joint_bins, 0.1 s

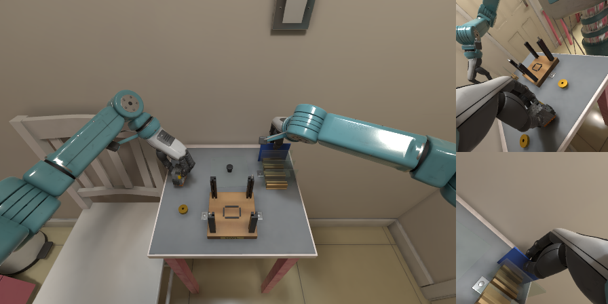R joints 78 34 -83 92 34 -66 68, 616 -150 87, 8 0 -100, 100 -1 8, 0, tips 15 40 124, 24 53 125, 6 53 125. L joints 61 24 -44 67 83 -90 -76, 533 149 66, 0 0 -100, 25 97 0, 20, tips 15 -30 124, 24 -65 125, 6 -65 125. Torso joints 265. Base. Head 0 48. Camera 164 0 556, 67 0 -74, 0 -100 0

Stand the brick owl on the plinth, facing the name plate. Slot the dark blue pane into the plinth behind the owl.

128 128 128 128 128 128 128 0 128 128 128 128 128 128 128 128 128 135 124 127 132 132 116 127 15 128 128 128 128 128 128 128 128 128 128 128 128 128 128 128
